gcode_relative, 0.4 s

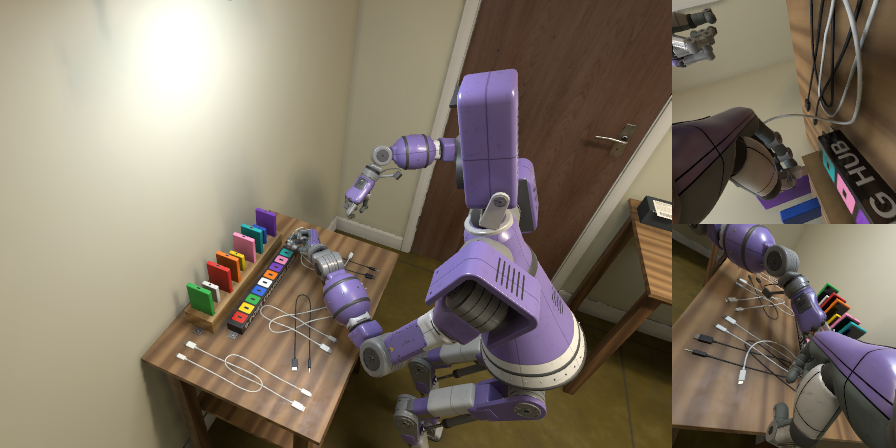R 468 -266 120, 1 3 -100, 34 94 3, 16, tips 18 25 106, 17 69 108, 6 43 74, -10 40 66. L 620 -72 90, 93 -2 -36, 1 100 -2, 1, tips 15 -39 124, 24 -55 126, 5 -55 125, -10 -43 56. Base. Camera 182 803 1049, 24 -71 -66, -92 -38 8

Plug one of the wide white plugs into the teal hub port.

T1 G91 G1 X0.0 Y0.0 Z0.0 A0.0 B0.0 C0.0 S15.9
T2 G91 G1 X6.9 Y0.3 Z-14.6 A0.0 B0.0 C0.0 S0.0
